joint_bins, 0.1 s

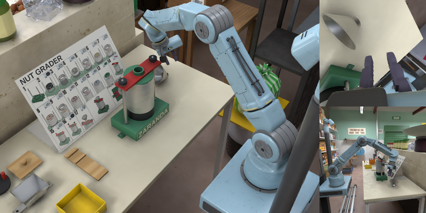R joints 10 42 0 79 -40 85 7, 600 -149 121, -25 -22 -94, -53 -78 33, 24. Torso joints 503. Base. Camera -159 844 1091, 45 -55 -70, -78 -63 0

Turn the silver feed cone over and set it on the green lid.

121 128 126 133 119 120 132 86 128 128 128 128
